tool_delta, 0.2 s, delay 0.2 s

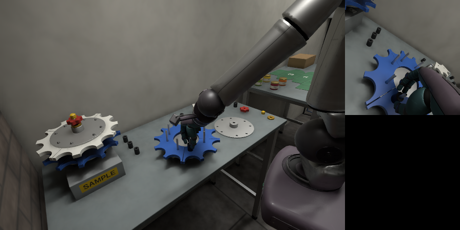R 30 426 550, 0 100 0, -39 0 92, 23, tips 15 27 124, 24 65 125, 7 66 125, -10 43 56, -22 41 51. Base. Camera 1374, -4 48 88, 100 8 0

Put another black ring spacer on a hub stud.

R487508409500500510509t500496500i500505500m500505500r500498505l500498506 B500500500
